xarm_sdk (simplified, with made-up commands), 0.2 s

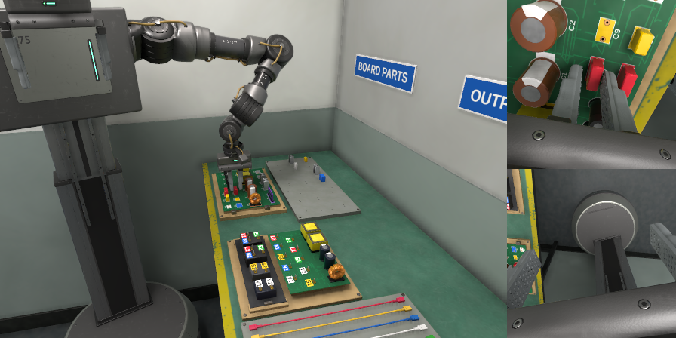R 457 8 487, 0 0 -100, 0 -100 0, 110. L 190 431 42, 0 1 -100, -32 -95 -1, 20. Base. Camera 1093 0 564, -79 44 -42, 50 87 -3
right.set_servo_cartesian([456.8, 7.8, 486.7, 180.0, 0.0, 0.0])
right.set_gripper_position(850)
left.set_servo_cartesian([189.7, 431.0, 42.4, -179.2, 0.1, -18.8])
left.set_gripper_position(153)
base.move(0.0, 0.0, 0.0)

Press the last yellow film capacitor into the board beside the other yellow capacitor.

right.set_servo_cartesian([456.7, 7.9, 486.6, 180.0, 0.0, 0.0])
left.set_servo_cartesian([186.5, 443.3, 74.2, -179.2, 0.0, -18.8])
left.set_gripper_position(192)
base.move(-0.2, 0.0, 0.0)
